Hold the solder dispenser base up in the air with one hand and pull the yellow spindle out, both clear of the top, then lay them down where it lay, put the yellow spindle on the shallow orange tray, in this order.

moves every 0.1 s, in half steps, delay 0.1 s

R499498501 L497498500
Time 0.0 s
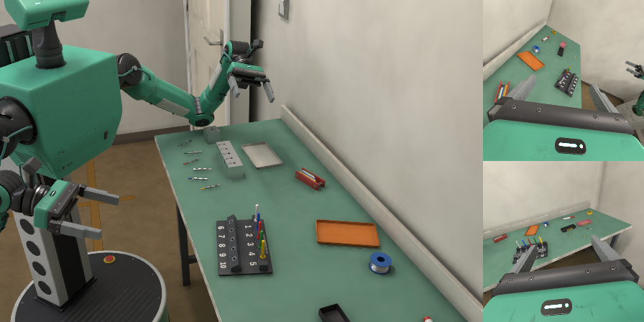C531 R436648439597523494495494400110e322705435 L513642577525536410412471463110e462696669

L497490491506502500500
L495478477514508498500
L494466462524512497500
L493458449530514497500
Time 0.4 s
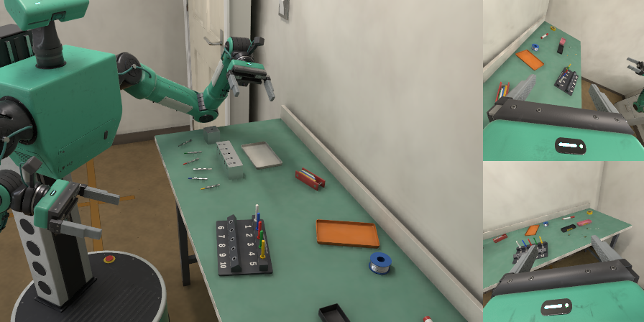C531 R437648439597523494495494400110e322705435 L513640574522542412410474465110e466691669

L492462436533516497500e592410447
L491474423535516497500e589426420
L490494411534516496500e578442402
L491512402531516495500
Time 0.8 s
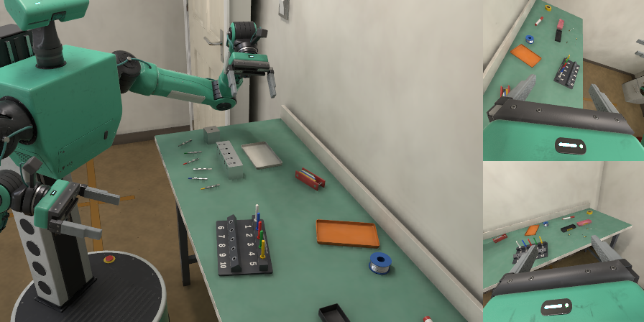C531 R437648439597523494495494400110e322705435 L512634559514562423406484470110e484674659

L491528399528514498500
L492538401526512498500
L495548404521510497500
L495554406517510498500
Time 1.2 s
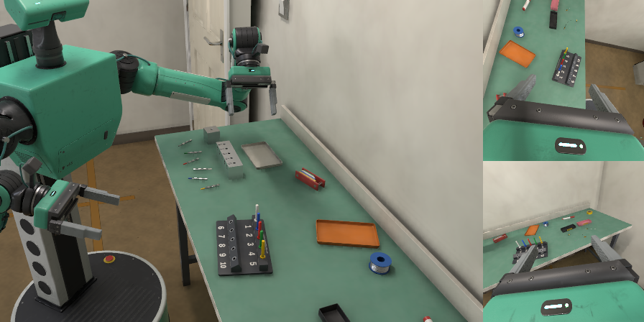C531 R437648439597523494495494400110e322705435 L511639541509575434403490476110e495666639

L493558408516508499500
L495562409514508498500
L495564409514506498500e501514419
L496566411513506499500e497514418
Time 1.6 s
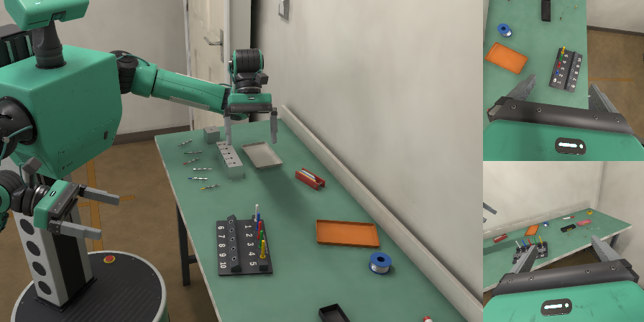C531 R436648439597523494495494400110e322705435 L510653519506584445402495482110e498666622

L495566412513506499500e494512421
L496564414511506498500
R497498503 L495564412511508498500
L496564411513506499500
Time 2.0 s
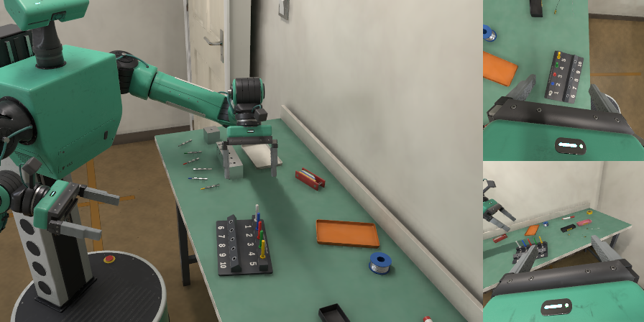C531 R436648439597523494495494400110e322705435 L509667500504589454401498487110e497668605

L496566414513506499500
L496568416511506498500
L497566432509504497500
L499560455504504499500
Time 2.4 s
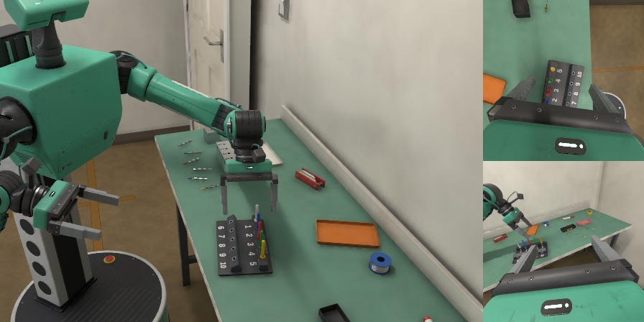C531 R436648439597523494495494400110e322705435 L508680484503592462400499491110e494667589

L499544479
L502520496500500500500
hold
hold
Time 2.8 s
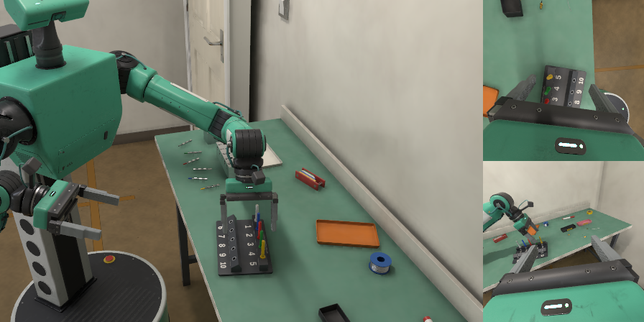C531 R436648439597523494495494400110e322705435 L508689477503593465400500493110e492669583

L497498503
hold
R500498503
L499498501e511476506
Le522450515
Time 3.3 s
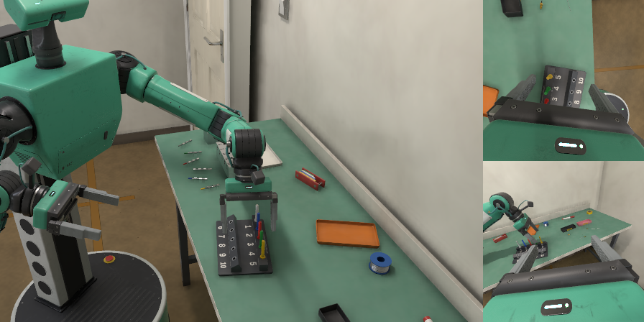C531 R436648439597523494495494400110e322705435 L508689477503593464400500492110e492669583

Le526434519
Le523430519
Le521426516
Le517426512
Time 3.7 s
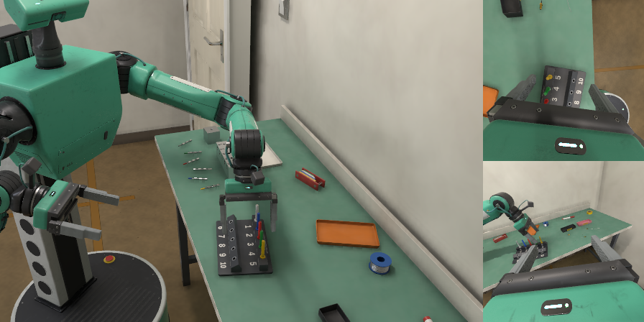C531 R436648439597523494495494400110e322705435 L508689477503593464400501492110e496657587

L497498503e511432506
Le507428502
Le504442502
Re503502497
